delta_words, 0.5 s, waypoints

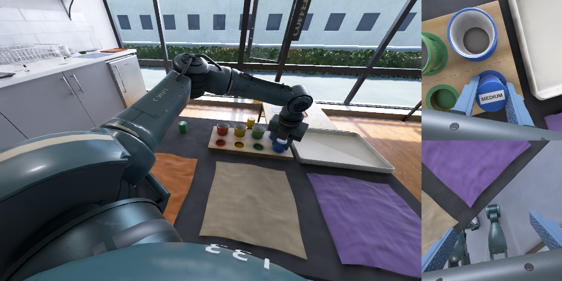R 355 211 33, 0 100 0, 73 0 -68, 110. L 275 367 425, 15 97 20, 78 0 -63, 38. Base. Head 43 39. Camera 1191, 0 63 77, 100 0 0

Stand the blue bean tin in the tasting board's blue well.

R right 0 L down 5 close 5 B500500500
